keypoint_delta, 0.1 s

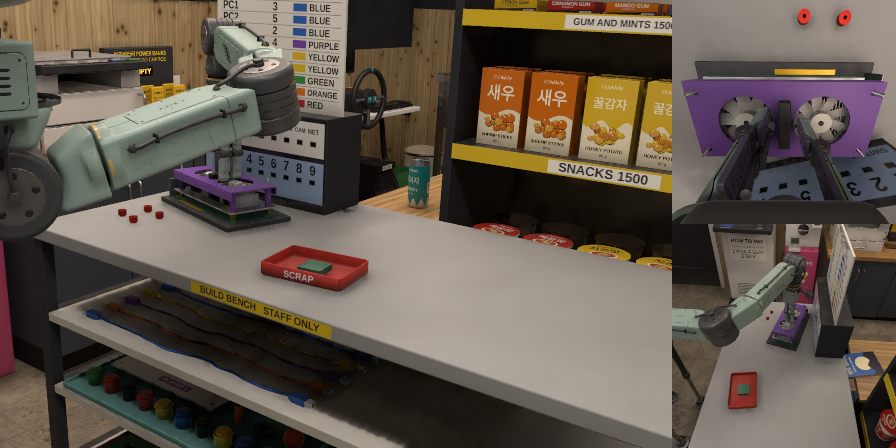R -206 311 1400, 0 100 0, -63 0 78, 32. Base. Camera 400, 1 29 96, 100 -4 0

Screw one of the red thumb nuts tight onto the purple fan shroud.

R500493500500501500500501500 B500500500
